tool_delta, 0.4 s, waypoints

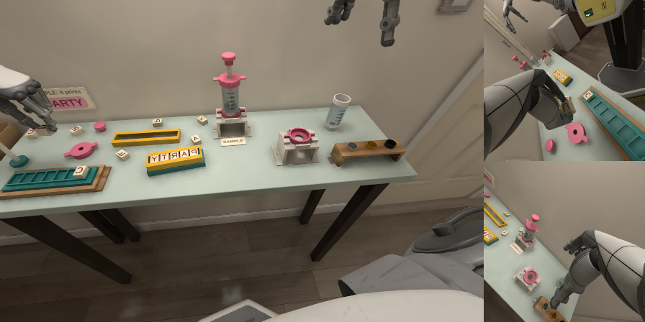R 193 112 405, 0 100 0, -35 0 94, 104, tips 9 -10 133, 25 112 135, 7 113 135, -11 113 131. L -462 311 385, 8 100 -1, -99 8 7, 13, tips 15 -31 134, 16 -71 135, 7 -49 68, -11 -47 60. Base. Camera 449, 0 75 67, 100 0 0

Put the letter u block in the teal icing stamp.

R500500500 L504495499503500534487t502476492i504524492m500501500r500500500 B500500500
